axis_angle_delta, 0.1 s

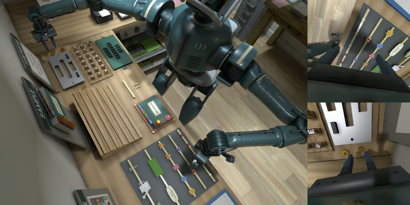R 405 -683 61, 1 0 -100, 99 -17 1, 34. L 369 322 111, 0 0 -100, 100 -1 0, 110. Base. Camera 702 252 936, -42 -26 -87, -65 76 9

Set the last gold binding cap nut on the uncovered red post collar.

right position: 0.8 -0.1 -1.3; rotation: -0.22 0.01 0.98 1.9
left position: 0.0 0.0 0.0
base: 0.0 0.0 0.0
